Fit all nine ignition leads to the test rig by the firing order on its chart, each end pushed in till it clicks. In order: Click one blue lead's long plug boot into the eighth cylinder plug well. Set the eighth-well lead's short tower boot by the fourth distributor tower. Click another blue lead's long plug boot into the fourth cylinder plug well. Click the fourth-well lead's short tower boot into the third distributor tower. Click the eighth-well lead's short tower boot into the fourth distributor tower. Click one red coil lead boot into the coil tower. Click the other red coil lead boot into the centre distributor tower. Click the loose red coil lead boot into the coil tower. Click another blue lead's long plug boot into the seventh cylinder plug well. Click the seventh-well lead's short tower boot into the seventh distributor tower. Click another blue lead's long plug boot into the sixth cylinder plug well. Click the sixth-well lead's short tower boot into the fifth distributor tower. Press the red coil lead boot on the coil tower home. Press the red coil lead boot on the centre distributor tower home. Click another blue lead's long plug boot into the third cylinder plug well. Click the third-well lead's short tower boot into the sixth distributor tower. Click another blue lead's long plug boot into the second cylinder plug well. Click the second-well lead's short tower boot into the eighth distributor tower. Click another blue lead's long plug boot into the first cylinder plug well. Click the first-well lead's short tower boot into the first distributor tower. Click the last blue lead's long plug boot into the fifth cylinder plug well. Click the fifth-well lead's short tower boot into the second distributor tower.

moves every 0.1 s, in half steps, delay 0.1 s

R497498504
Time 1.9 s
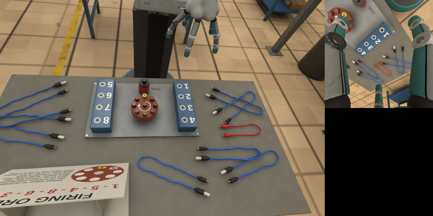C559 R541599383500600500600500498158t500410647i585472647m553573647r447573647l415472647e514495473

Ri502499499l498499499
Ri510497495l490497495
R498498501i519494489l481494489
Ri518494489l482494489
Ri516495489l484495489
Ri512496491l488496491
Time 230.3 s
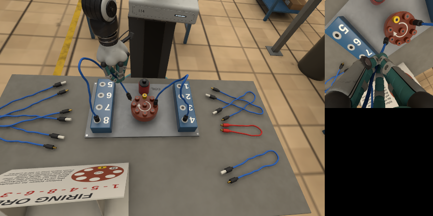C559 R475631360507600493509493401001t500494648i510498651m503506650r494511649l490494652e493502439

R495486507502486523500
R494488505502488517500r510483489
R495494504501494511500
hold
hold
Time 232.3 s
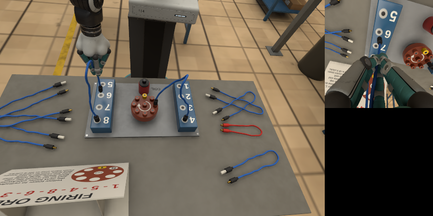C559 R453631364495599488585498448001t500494648i509498651m503506650r494511649l490494652e488501442

R478522509497472504500
R487526504498490501500
R495518503
hold
hold
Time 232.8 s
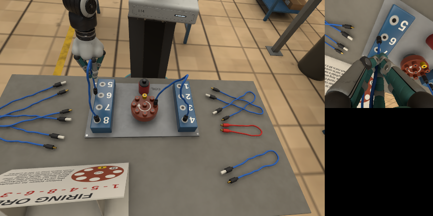C559 R450636365496599486591498460001t500494648i509498651m503506650r494511649l490494652e485503439

hold
R499498503
hold
R502500504502500495500
R511500508503500483500
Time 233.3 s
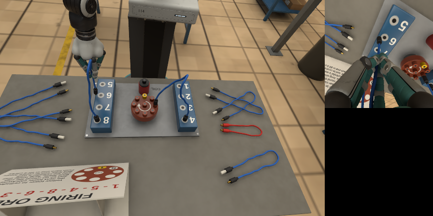C559 R450636365497599487591497459001t500494648i509498651m503506650r494511649l490494652e485503439

R511500508502500481500
hold
hold
R501498502
hold
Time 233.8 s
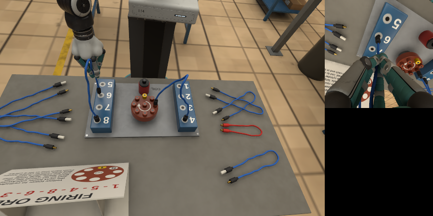C559 R451636366505599488591490459001t500494648i509498651m503506650r494511649l490494652e483503439

hold
hold
R504500500
R508502498
R506504499
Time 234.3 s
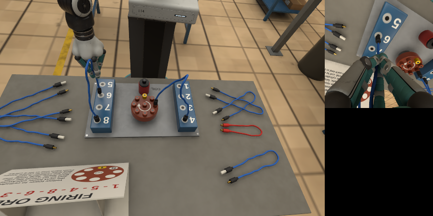C559 R452636366505599488591490459001t500494648i509498651m503506650r494511649l490494652e483504439

R503504501
R502504504
R502506504
R499506503
R498506501
